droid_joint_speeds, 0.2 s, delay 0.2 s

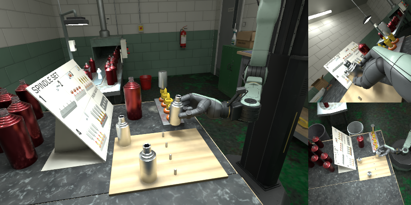R joints -43 2 88 89 66 -8, 620 200 109, 97 22 -9, 23 -96 12, 21, tips 19 27 148, 20 82 150, 8 52 85, -13 49 76. Torso joints 736. Base. Camera 849 704 391, -25 -88 -41, -96 29 -4

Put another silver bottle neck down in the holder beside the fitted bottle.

[0.52, -0.30, 0.37, -1.05, -0.83, -0.08, 0.94, 0.000, 0.000, 0.000, 0.000, 0.000, 0.000, 0.000, 0.000, -0.014, 0.000, 0.005, -0.014, 0.000, 0.000, 0.000, 0.00]
